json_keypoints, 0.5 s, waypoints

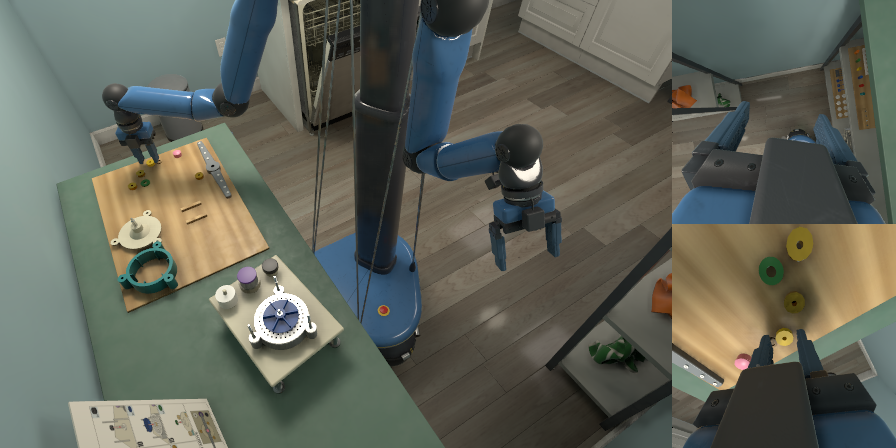R 294 -618 38, 0 0 -100, 57 -82 0, 36. L 254 497 237, 24 40 -88, 66 -73 -15, 94. Base. Camera 838 447 930, -52 -35 -78, -52 86 -4
{"right": {"points": [294.8, -618.2, 157.5, 278.5, -594.9, 37.6, 310.4, -641.0, 37.4]}, "left": {"points": [224.9, 449.0, 343.2, 292.1, 455.1, 228.7, 216.5, 538.7, 245.6]}, "base": [0.0, 0.0, 0.000]}

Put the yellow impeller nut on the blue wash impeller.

{"right": {"points": [294.6, -618.6, 142.4, 279.4, -595.0, 22.4, 310.7, -641.6, 22.4]}, "left": {"points": [225.2, 449.1, 343.3, 292.4, 455.1, 228.9, 216.8, 538.8, 245.7]}, "base": [0.2, 0.1, 0.001]}
